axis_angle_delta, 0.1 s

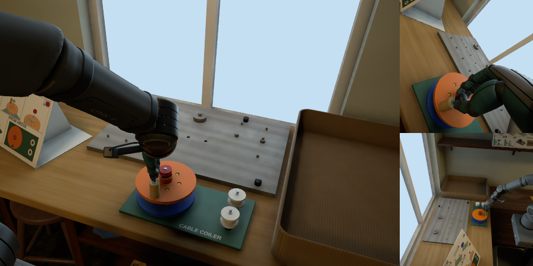R 417 -60 140, 0 1 -100, 91 42 0, 10, tips 13 26 104, 21 47 106, 6 51 106. Base. Camera -70 -318 613, 78 26 -56, 34 -94 4

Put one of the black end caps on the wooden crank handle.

position: -0.2 -0.1 -0.4; rotation: 0.98 0.21 0.01 1.6; gripper: 0.0; thumb: 0.0 0.7 -0.2; index: -0.1 -0.3 -0.1; middle: 0.0 -0.3 -0.2
base: 0.0 0.0 0.0
